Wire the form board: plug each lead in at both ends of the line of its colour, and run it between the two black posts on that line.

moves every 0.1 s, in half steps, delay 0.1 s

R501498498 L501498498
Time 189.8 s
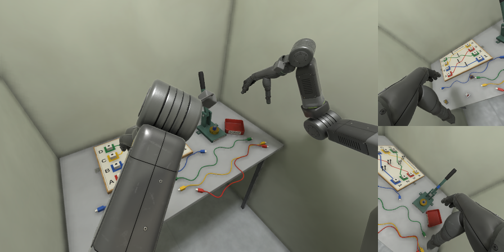C539 R571591414500600500432500574096t515488623i521606624m504606625r487607622l472604602e631605384 L478583321500600500568500426096t515512623i521394624m504394625r487393622l472396602e478572235

Lm500502500
Li498500500m500519499r500511501l500502501
Li496500500m500544485r500542494l502524507
Li495500500m501554462r502563467l506554496
Lm502539457r503549448l507560468
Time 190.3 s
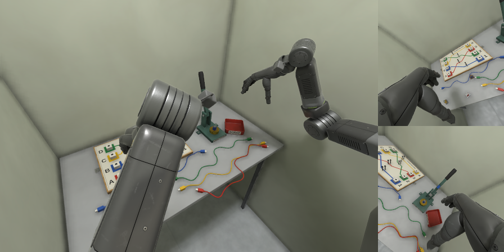C539 R571591414500600500432500574096t515488623i521606624m504606625r487607622l472604602e631605384 L478583321500600500568500426080t515512623i517394624m505440608r488439612l475425609e478572235

Li498500500m502516470l505537455
Lm501504488l501510466
Lm500501494
Lm500500496r500500498l500498495
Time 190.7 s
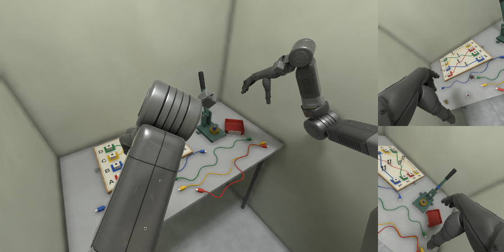C539 R571591414500600500432500574096t515488623i521606624m504606625r487607622l472604602e631605384 L478583321500600500568500426072t515512623i515395624m506456577r490460570l478462563e478572235

Rm500498500 Lr500499496l501499497
Ri498500500m500481499r500489501l500498501
Ri496500500m500456485r500458494l502476507 Lr500500498l500500499
Ri495500500m502446462r502437467l506446496 Lr500500499
